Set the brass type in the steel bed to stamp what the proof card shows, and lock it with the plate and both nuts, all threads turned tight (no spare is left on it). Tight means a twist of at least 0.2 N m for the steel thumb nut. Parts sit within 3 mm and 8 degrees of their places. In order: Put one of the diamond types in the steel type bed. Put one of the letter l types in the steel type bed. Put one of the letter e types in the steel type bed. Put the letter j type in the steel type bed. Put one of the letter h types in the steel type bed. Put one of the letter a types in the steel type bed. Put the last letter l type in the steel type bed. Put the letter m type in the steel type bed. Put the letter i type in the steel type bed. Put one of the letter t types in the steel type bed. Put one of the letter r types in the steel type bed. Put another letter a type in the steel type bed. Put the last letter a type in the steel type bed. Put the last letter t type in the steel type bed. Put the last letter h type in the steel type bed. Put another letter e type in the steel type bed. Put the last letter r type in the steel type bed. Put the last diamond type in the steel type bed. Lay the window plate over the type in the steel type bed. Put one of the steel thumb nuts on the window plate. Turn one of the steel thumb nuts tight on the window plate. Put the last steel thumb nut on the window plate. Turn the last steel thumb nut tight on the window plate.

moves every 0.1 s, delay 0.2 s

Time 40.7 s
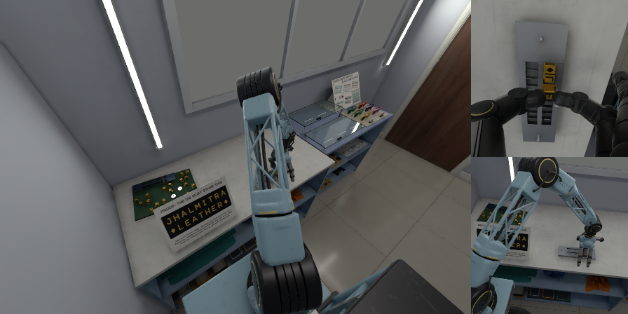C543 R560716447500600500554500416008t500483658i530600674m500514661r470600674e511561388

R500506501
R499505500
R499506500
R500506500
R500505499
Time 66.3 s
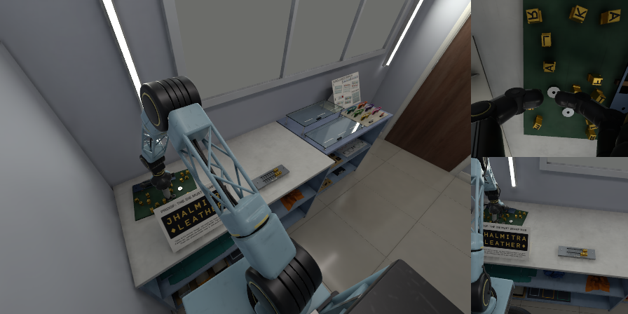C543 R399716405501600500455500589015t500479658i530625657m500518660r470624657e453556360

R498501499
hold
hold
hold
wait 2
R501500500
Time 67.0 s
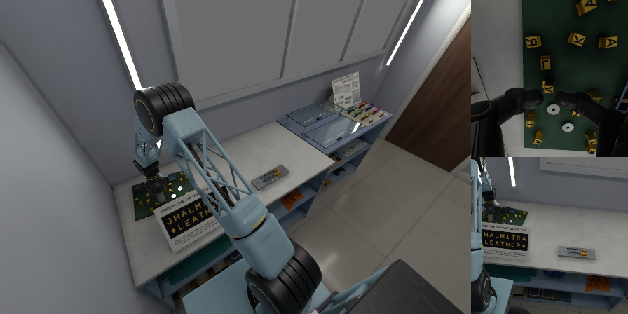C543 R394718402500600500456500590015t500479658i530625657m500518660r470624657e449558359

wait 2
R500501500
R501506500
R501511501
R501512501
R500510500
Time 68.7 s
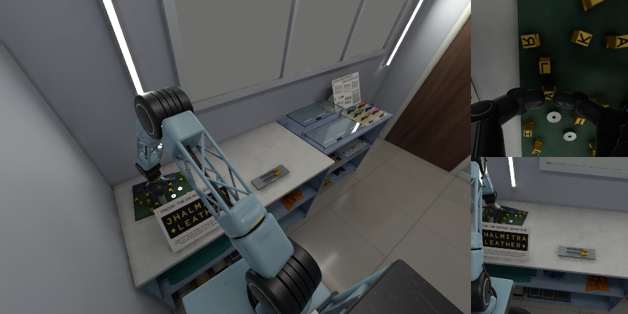C543 R394724402500600500456500590009t500482657i530622659m500514659r470621660e448562360

R500480500i500493505m500493497
R502476501500501500500t500505498i500493505m500492497r500496504
R510479504500505500500t500506497i500493505m500492496r500494504
R523486507500512499500m500491495r500496503
R541491513499522499500t500507496i500494504m500490494
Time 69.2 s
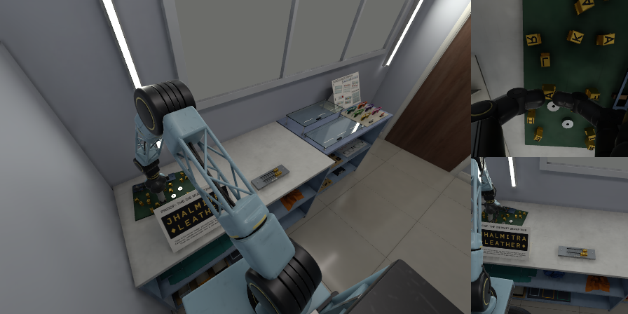C543 R395715403500600500457500590008t500482658i530615665m500514660r470615665e450557358

R556493519499530500500t500508496i500493504m500489494r500495503
R566496522500534500500i500492505m500488494
R568498523500536500500t500509495i500492504r500494504
R567500522500536500500t500508496i500493504r500492504
R568500523500536500500t500507496i500493504m500489494r500493504
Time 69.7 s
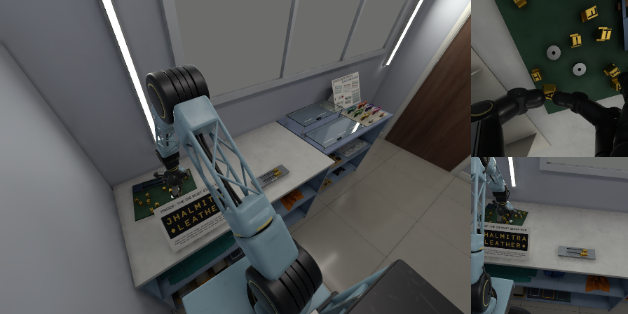C543 R425712412500600500512500599008t500482658i530603672m500514660r470607670e462547359

R568500523500536499500i500494503m500490495r500494503
R568500523500536499500t500506496m500491495r500494503
R567500522500536499500t500506497m500492496
R568499522500536500500t500505497i500499501r500496502
R568499522500536500500
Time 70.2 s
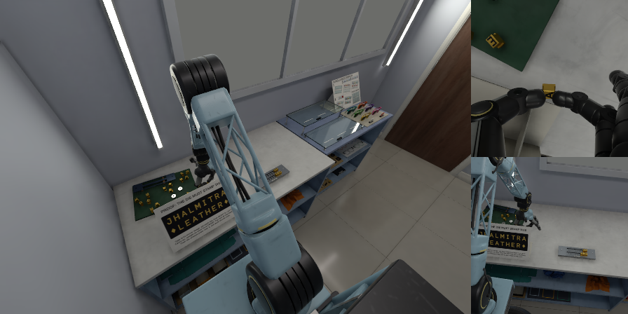C543 R458712423500600500567500574008t500482658i530596676m500514660r470598675e473545363

R568500523500536499500m500493496e526503515
R568500523500536499500i500499500r500499500e525505515
R568500523500536499500e522507515
R567500522500535500500e520509516
R567500521500535500500e520511516
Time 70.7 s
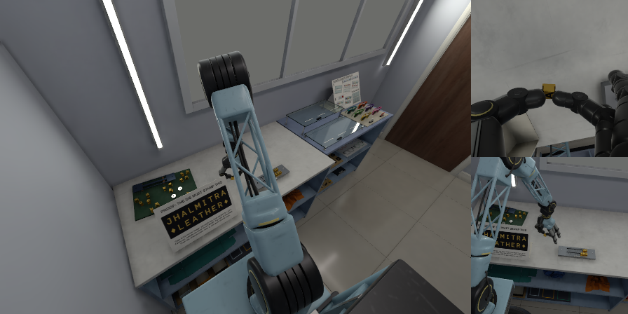C543 R498711435500600500600500508008t500482658i530594676m500514660r470594676e489546372

R568500522501536499500e520513517
R568500522501536499500e519515518
R567500522500536499500e519518519
R566501521500535499500e519521519
R558504519501531499500e518522519
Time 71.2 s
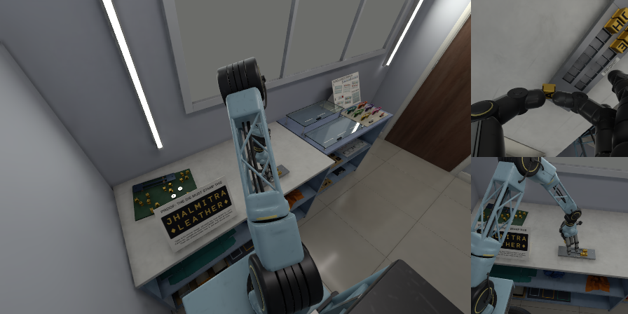C543 R534711446500600500583500444008t500482658i530594676m500514660r470595676e500554382

R547507516501525499500e516521517
R530508510501516499500e511517513
R516507505501508500500e506510507
R505503501
hold
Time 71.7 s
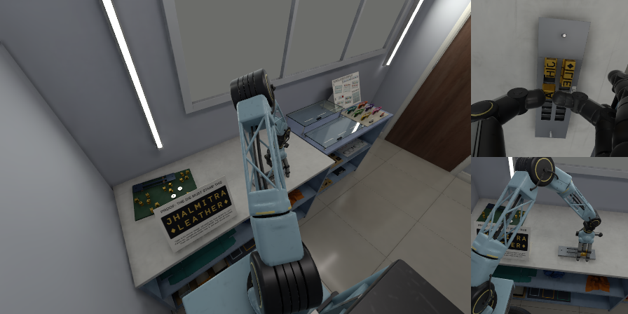C543 R556715453500600500554500416008t500482658i530594676m500514660r470595676e507563389

R500500500500500499500
hold
R499500500500500500500
hold
R500502500
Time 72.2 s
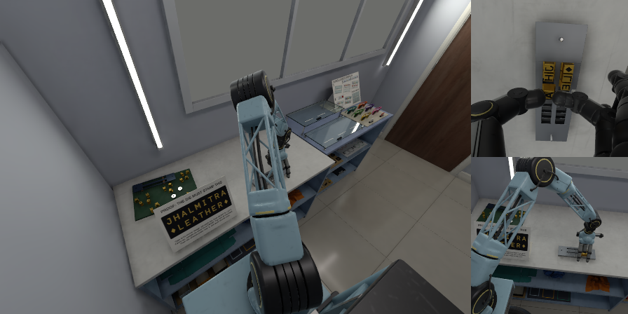C543 R556715453501600500554500416008t500482658i530594676m500514660r470595676e507564389

R500504500
R500506500
R500506500
R500505500
R500505500
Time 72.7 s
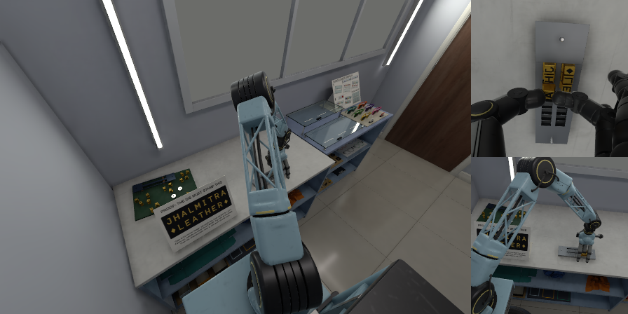C543 R556717453500600500554500416008t500482658i530594676m500514660r470595676e507565390

R500505500
R500505500
R500505500
R500505500
R500504500
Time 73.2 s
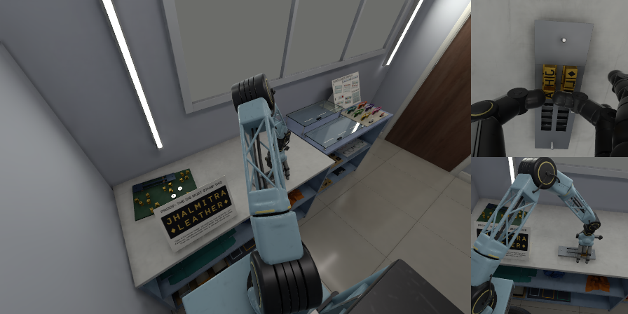C543 R556720454500600500554500416008t500482658i530594676m500514660r470595676e508567391

hold
hold
hold
Rt500503498m500496498
Rt500501500m500499500
Rt500499500m500501500
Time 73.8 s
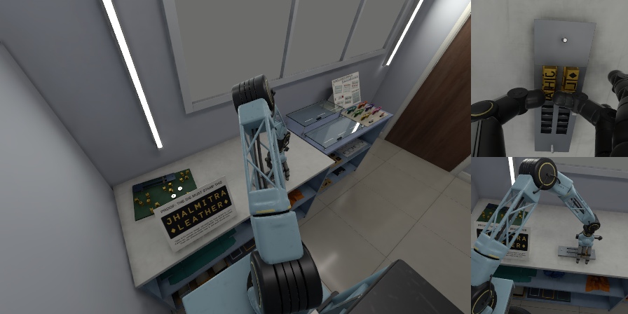C543 R556721454500600500554500416008t500482658i530594676m500514660r470595676e508568392

hold
Rt500498500m500502500
Rt500497500i500513494m500504500r500512494
Ri500517491r500520489
Rt500499500i500517490r500520488
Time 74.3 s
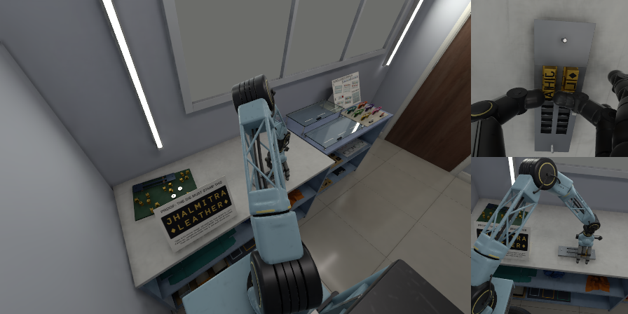C543 R556721454500600500554500416011t500481658i530595676m500515660r470595676e508568392

Ri500514490r500515490
Ri500510493
R500497500
R500491500i500503498
R494487499500496501500i500502498r500502498
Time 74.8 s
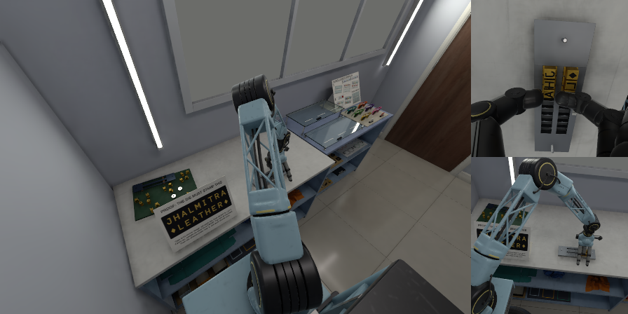C543 R556721454500600500554500416015t500480658i530618662m500518660r470619662e508568392

R484487498500489501500i500503497r500504497
R468489496500478500500i500504497r500504496
R450492493500466500500i500504497r500503497
R436494490500456500500r500502498
R432497488500452500500
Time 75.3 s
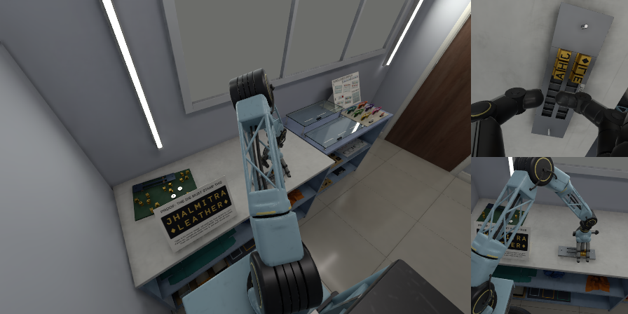C543 R543715452499600500578501437015t500480658i530624658m500518660r470623658e504560387

R431499488500451500500
R431500486499451500500
R431499485499450500500
R431499484500450500500
R432499483500450501500
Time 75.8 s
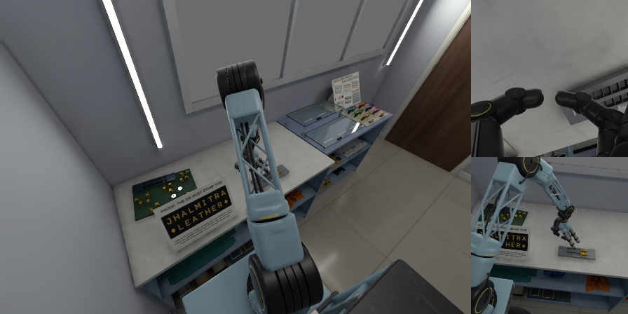C543 R510714446500600500599500515015t500480658i530624657m500518660r470624657e496553380

R432500480499450501500
R434500480500450501500
R433500479500449501500
R434500477500448500500
R434500476500448500500
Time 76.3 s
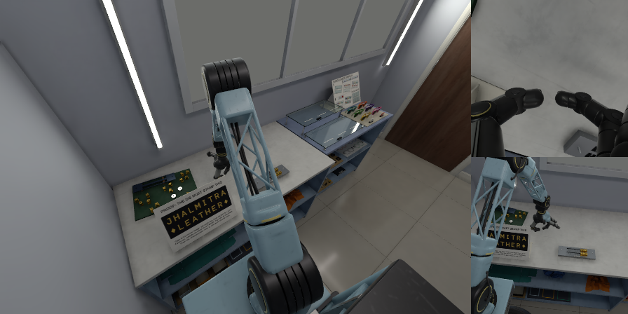C543 R474714437500600500545500589015t500480658i530624657m500518660r470624657e487550375

R435499474499449500500e488503497
R436499473499448501500
R437500473500448501500
R436500471500448501500
R436500469500448500500
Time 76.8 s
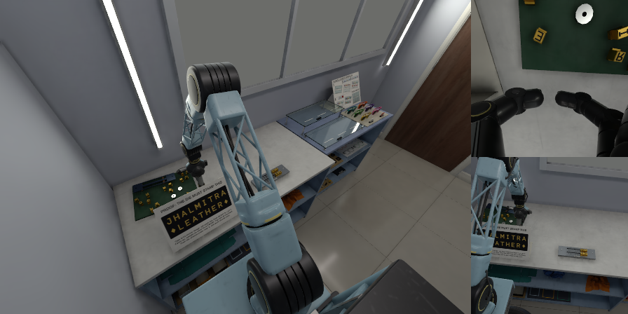C543 R438714424500600500450500586015t500480658i530624657m500518660r470624657e479550372

R439500468500447500500
R439500466500447501500
R440499466500448501500
R445502467500451500500
R452507470500458500500
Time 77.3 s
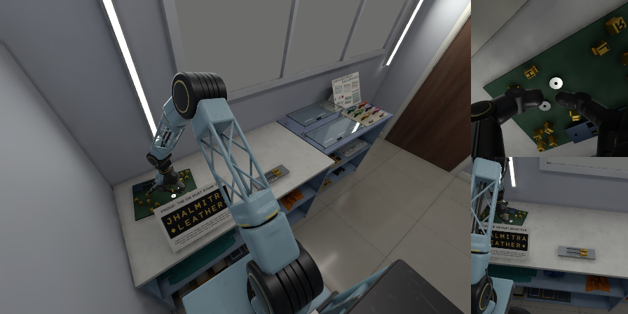C543 R405714407500600500400500504015t500480658i530624657m500518660r470624657e469555371

R466510478500470501500
R481508488499483501500
R492505495500492501500
hold
hold
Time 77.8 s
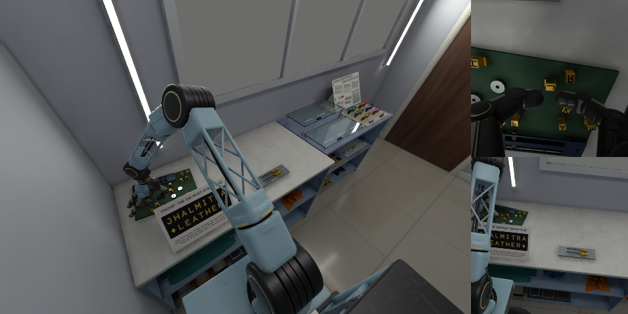C543 R385718396500600500415500447015t500480658i530624657m500518660r470624657e460565372

hold
hold
R500506500500499500500
R500512500
R500513500500499500500
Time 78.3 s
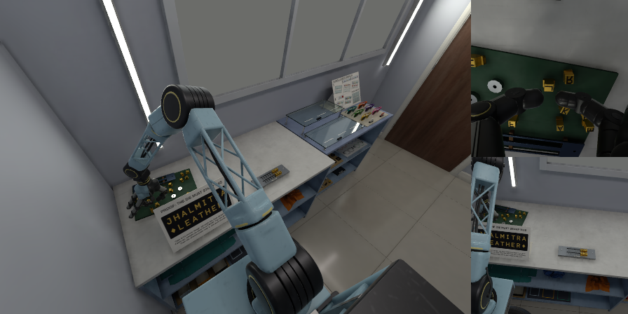C543 R385719396500600500416500447015t500480658i530624657m500518660r470624657e460565373

R500509500
R500506500
R500504500t500502500m500498500
hold
Rt500505498i500499501m500493497r500498502
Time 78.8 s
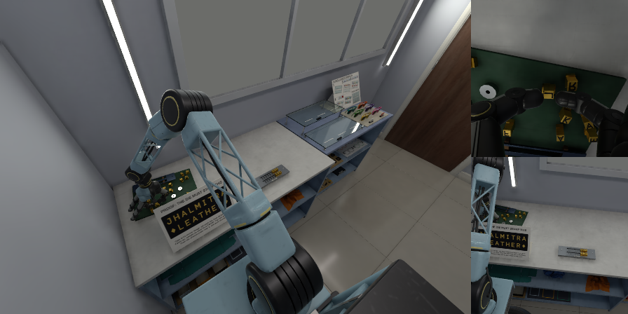C543 R385724396500600500416500446015t500480658i530624657m500518660r470624657e458568374

Rt500511494i500496504m500484491r500494505
Rt500516490i500492506m500476484r500493506
Rt500515491i500491507m500478486r500492506
R500499500t500515491i500492506m500477486r500492506
R500494500i500492506m500478487r500492506
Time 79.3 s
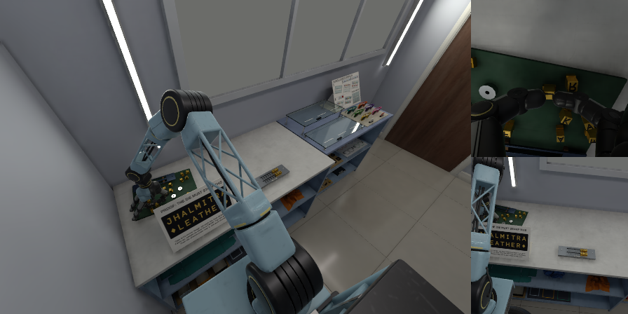C543 R385724396500600500416500446009t500483658i530618662m500515659r470619662e458568374

R500488500t500513492i500492505m500481489r500492505
R500481500t500512493i500492505m500483491r500492505
R502477501499501500500t500510493i500492505m500486492r500492505
R509479506499508500500t500509494i500492505m500488493r500492505e514486500
R519485512500517500500t500508495i500493504m500489494r500492505e514486499
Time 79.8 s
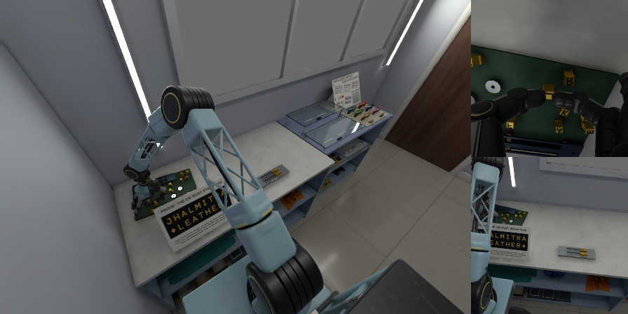C543 R385718395500600500416500446008t500483658i530607670m500514659r470607670e460565373

R534490521500531500500t500507496m500490495r500493503
R547493529499544500500m500491495r500496502
R557496534499551500500i500498501r500498501
R559499534499553499500t500506496r500498501
R560500532500553499500m500492496
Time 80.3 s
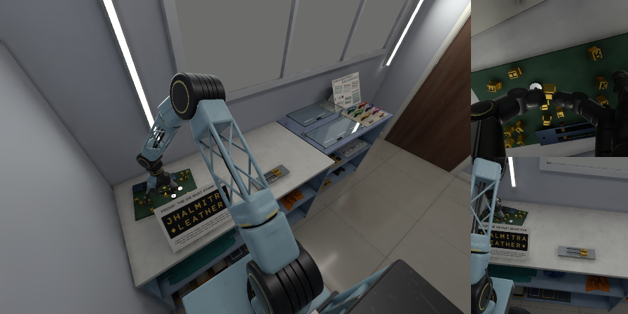C543 R405711407499600500400499507008t500483658i530599675m500514660r470597675e470554371

R560500531500552499500i500499500
R562500530500552499500
R563500528500553499500
R563499527500553500500i500497501r500499500
R563499526500553500500
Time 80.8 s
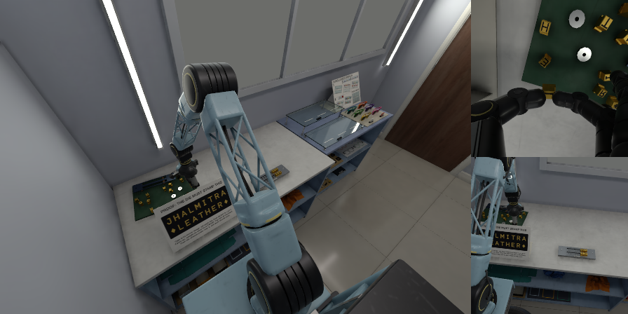C543 R438711423500600500452500588008t500483658i530597675m500514660r470595676e478549370

R565500524500552499500
R565500523500552499500
R565500522500552499500
R566500521500552499500
R566500519501551499500e517502508
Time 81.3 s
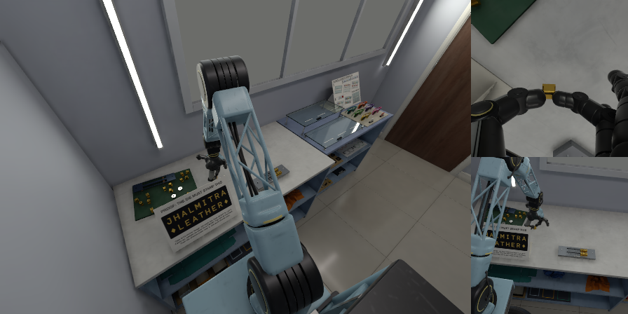C543 R470711435500600499539501592008t500483658i530594676m500514660r470594676e485547372

R566500518501550499500e517503509
R568500516500550499500e514506509
R567500515500550500500e512508510
R567500514501550499500e512509511
R568499513500550499500e513511512
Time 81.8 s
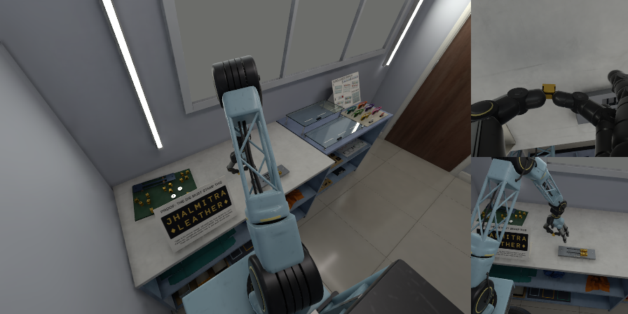C543 R505711444500600499598500520008t500483658i530594676m500514660r470594676e494549376

R568501512500549499500
R566502510500547499500
R558504508500542499500m500491495
R548507506501534499500
R531508504501522499500
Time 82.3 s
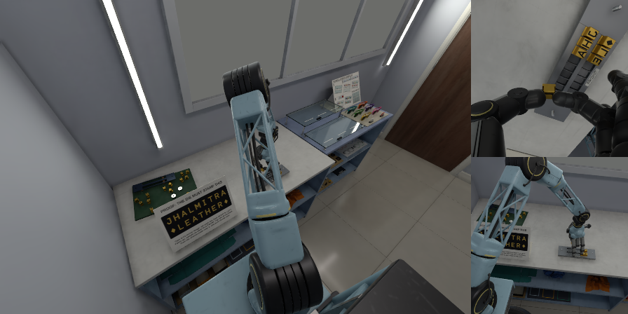C543 R541711450500600499576500435008t500483658i530594676m500514660r470594676e501556384

R516506501500511499500
R505503500
hold
hold
R500500500501500500500
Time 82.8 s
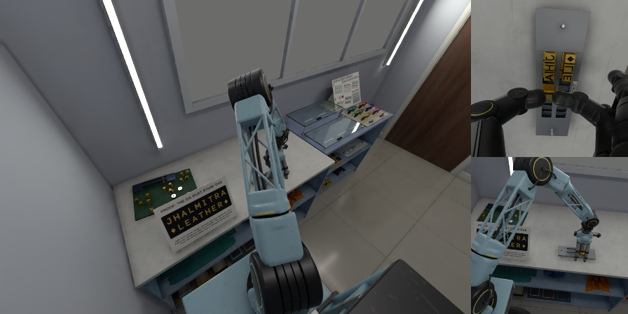C543 R553715451500600499554499416008t500483658i530594676m500514660r470594676e505562388

R500500500
hold
hold
R500502500499500500500
R500504500
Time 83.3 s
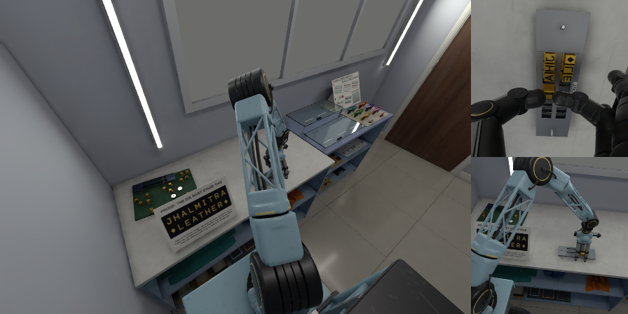C543 R553715451500600500554500416008t500483658i530594676m500514660r470594676e505562388

R500506501499501501500
R501506500
R501506500
R500506500
R499505500
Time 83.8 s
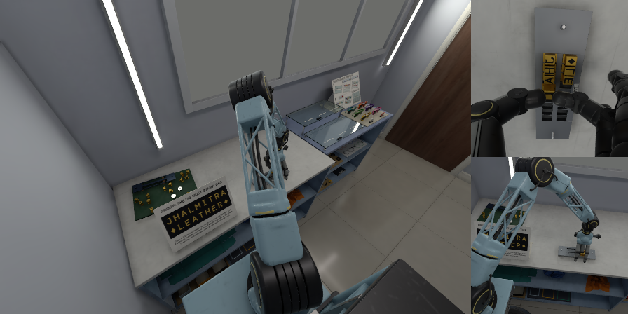C543 R553718452499600499553499415008t500483658i530594676m500514660r470594676e506564390

R500505499
R500505499
R500505500
R500504500
Rm500490494
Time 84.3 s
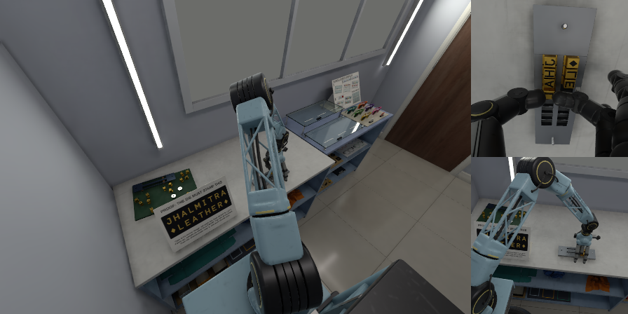C543 R553720452499600499553499415008t500482658i530594676m500514660r470594676e506566391

Rt500507496m500489494
hold
Rt500506497m500491495
Rt500502499m500496498
Rt500499500m500501500
hold
Rt500499500
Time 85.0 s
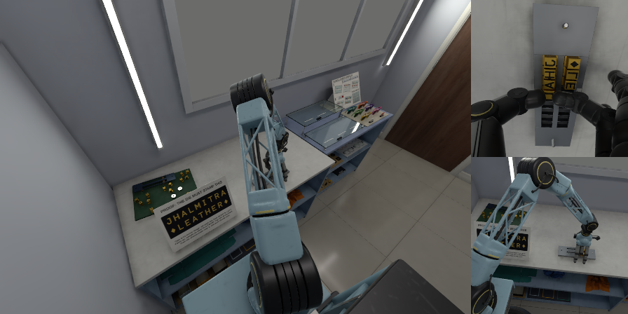C543 R553721452499600499553499415008t500482658i530594676m500514660r470594676e506567391

Rt500497500i500509496m500503500r500509496
Ri500517491r500517491
Rt500498500i500520488r500517491
R500499500i500516489r500516489
R500494500i500514489r500514489
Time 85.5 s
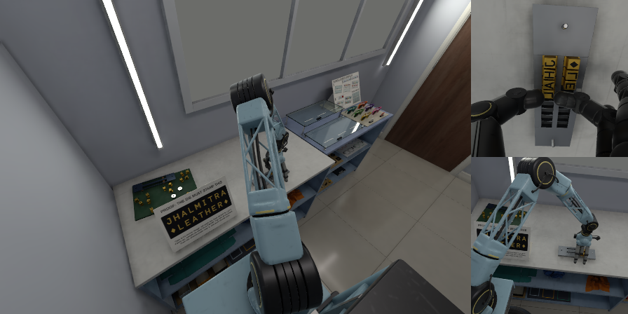C543 R553721452499600499553499415013t500480658i530602673m500517660r470602673e506567391

R498489500500499500500i500510492r500511491
R490487500500494500500i500507495r500508494
R480488500500487500500
R462491499500475500500i500501499
R447492499500465500500
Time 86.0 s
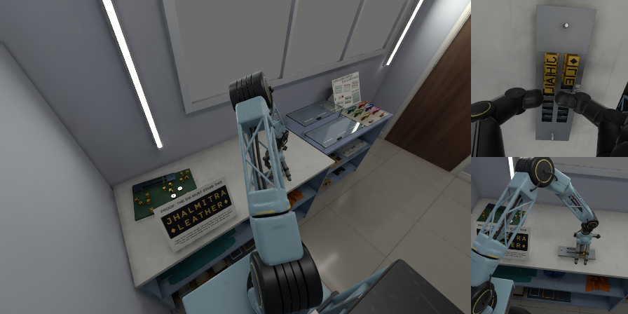C543 R550717452499600499558500419015t500479658i530624657m500517660r470624657e504562388

R436495500500459500500
R434498500500457500500
R433500500500457500500
R433500499500457500500
R433500499500457501500
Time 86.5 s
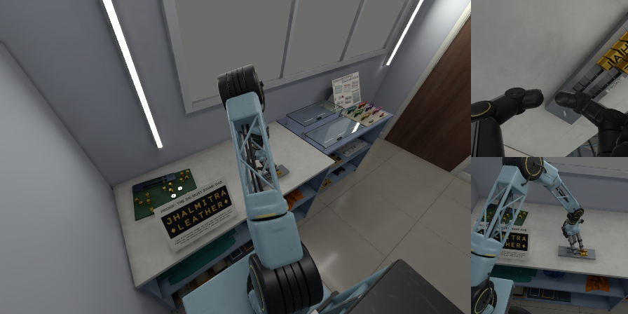C543 R520714452501600499597499475015t500479658i530624657m500517660r470625657e494557382

R434500500500457501500
R435500500500457501500
R433500499500457501500
R433499499500458501500
R434499499500458501500
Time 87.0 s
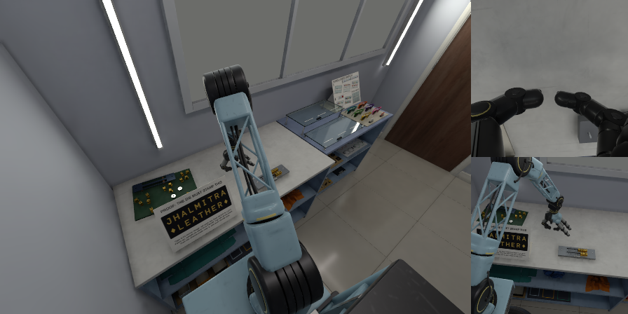C543 R485714452501600500584499554015t500479658i530624657m500517660r470624657e485556379

R434500499500457500500
R434500499500457500500
R434500500500457501500
R434500500500457501500
R435501500500458501500
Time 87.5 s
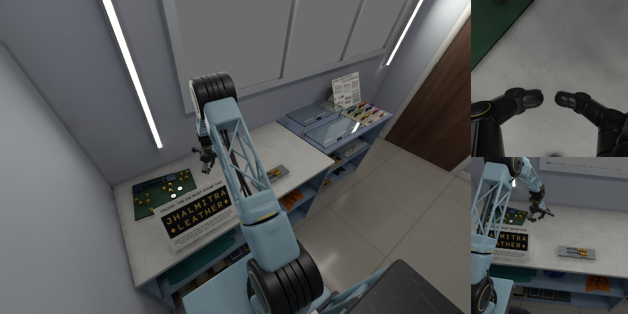C543 R449714452501600500518500598015t500479658i530624657m500517660r470624657e475562379

R435501499500459501500
R443504499500463501500
R453507499500469501500
R469508500500480501500
R484507500500490501500
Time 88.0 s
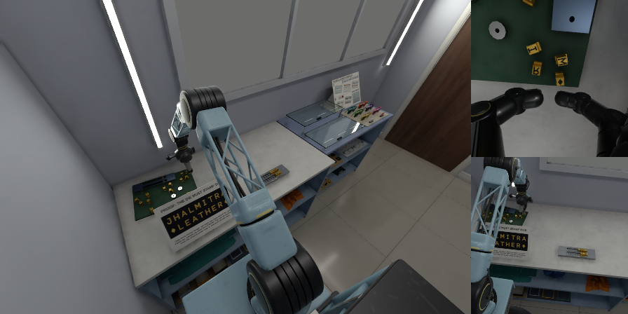C543 R418715452501600500451500587015t500479658i530624657m500517660r470624657e468571381

R495504500500496501500
hold
R500500500
hold
R500500500
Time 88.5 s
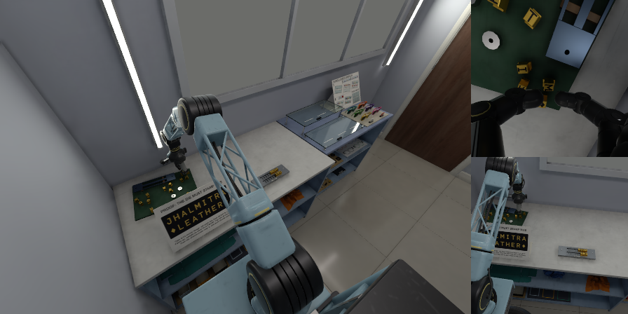C543 R409718452500600499434500575015t500479658i530624657m500517660r470624657e465577383

R500505500
R500510499501499500500
R499512499e500507504
R499510499
R501507500
R501504500t500502500m500499500
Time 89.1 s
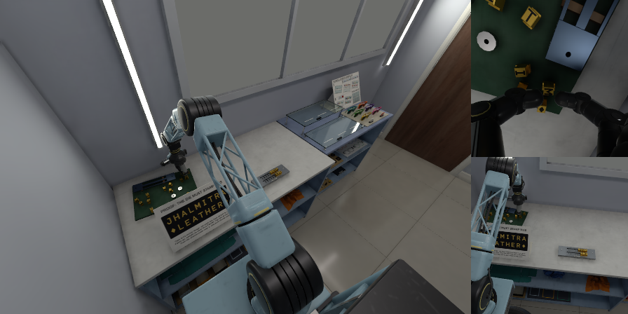C543 R409721452500600500433500574015t500479658i530624657m500517660r470624657e465579384

Rt500505500m500496500
Rt500504498i500499501m500494497r500499501
Rt500509495i500495505m500485492r500496503
Rt500515491i500493506m500478486r500493506
Rt500514492i500492506m500479487r500492506
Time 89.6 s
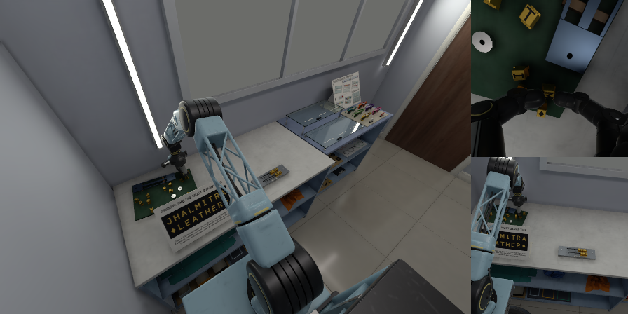C543 R409723452500600500433500574009t500482658i530624657m500515659r470624657e465580384

Ri500492506r500492506
R500495500i500492506m500480489r500492506
R500489500t500512492i500492505m500482490r500492505
R500481500t500511493i500492505m500485492r500492505
R502477500t500510494i500492505m500487493r500492505
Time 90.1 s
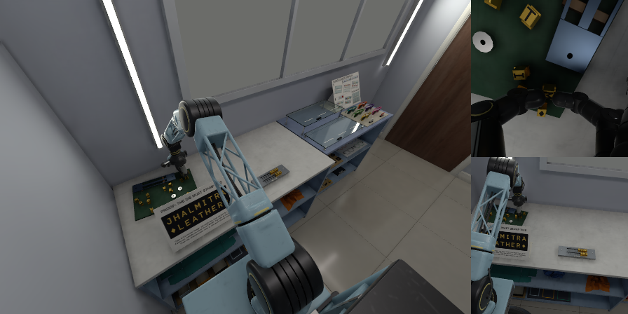C543 R409722452500600500433500574008t500482659i530612667m500514659r470612667e466578384

R510480501t500509494i500492505m500489494r500492505
R521486500499501500500t500508495i500492505m500490495r500492505
R541491500499502500500i500494503m500491496r500494503
R558494500500502500500t500507495m500492496
R569496500500502500500t500507496
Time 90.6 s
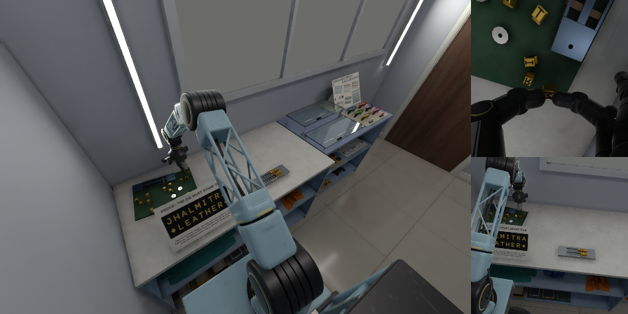C543 R413713452500600500434500575008t500482659i530601674m500514659r470601674e470572382

R571498500499502500500t500506496i500498501m500492496r500498501
R572500500499502499500i500497501r500497501
R572500500500502499500
R571499500500502500500
R571499500499503500500
